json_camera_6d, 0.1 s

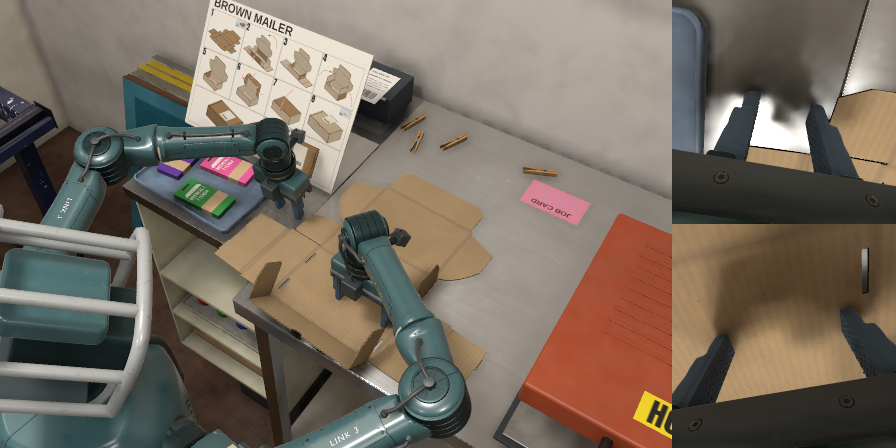R 49 150 1240, 1 66 75, 79 45 -41, 91. L -96 -34 1406, 10 58 81, 78 46 -42, 40. Base. Camera 1041, 0 -66 -75
{"right": {"position": [0.049, 0.150, 1.240], "rotation": [0.610, -0.602, 0.516, 0.793, 0.453, -0.408], "gripper": 0.091}, "left": {"position": [-0.096, -0.034, 1.406], "rotation": [0.612, -0.676, 0.410, 0.785, 0.456, -0.419], "gripper": 0.040}, "base": [0.000, 0.000, 0.000]}

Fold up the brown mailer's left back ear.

{"right": {"position": [0.049, 0.163, 1.253], "rotation": [0.602, -0.597, 0.530, 0.799, 0.441, -0.410], "gripper": 0.092}, "left": {"position": [-0.095, -0.031, 1.411], "rotation": [0.612, -0.675, 0.413, 0.786, 0.456, -0.418], "gripper": 0.040}, "base": [0.000, 0.000, 0.000]}
